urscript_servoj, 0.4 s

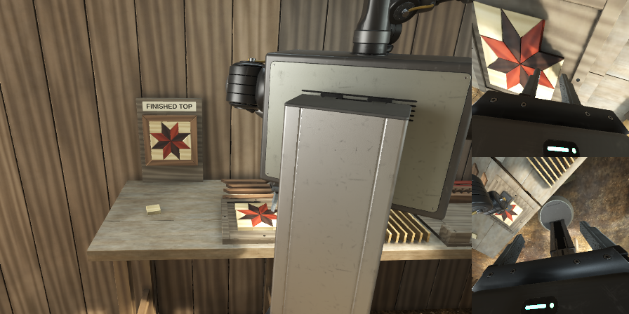R joints 131 0 -88 121 -68 36 -142, 317 12 453, 0 0 -100, 0 -100 0, 110. L joints 78 29 -119 113 -73 -18 26, 369 264 51, -10 18 -98, 50 -84 -21, 38. Torso joints 862. Base. Camera -673 -91 654, 83 43 -35, 46 -89 2
servoj([2.2830, 0.0060, -1.5279, 2.1046, -1.1915, 0.6208, -2.4741]) # right
rq_move(0) # right
servoj([1.3612, 0.4988, -2.0797, 1.9681, -1.2686, -0.3151, 0.4546]) # left
rq_move(166) # left
set_torso([0.862])
set_base([0.000, 0.000, 0.0000])

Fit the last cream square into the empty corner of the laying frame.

servoj([2.2840, 0.0028, -1.5272, 2.1025, -1.1916, 0.6215, -2.4730]) # right
servoj([1.4017, 0.6621, -2.0882, 2.0984, -1.2793, -0.3418, 0.4387]) # left
rq_move(113) # left
set_base([0.000, 0.000, -0.0002])
